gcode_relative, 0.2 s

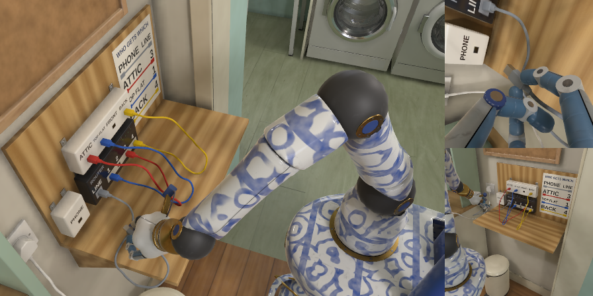R 545 215 82, 68 -22 -70, -67 19 -72, 20, tips 0 28 100, 13 3 143, -13 3 144. Base. Camera 224 568 827, 22 -65 -73, -95 -33 0

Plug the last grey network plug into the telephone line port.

G91 G1 X43.3 Y0.5 Z-2.3 A0.4 B2.2 C9.1 S5.0
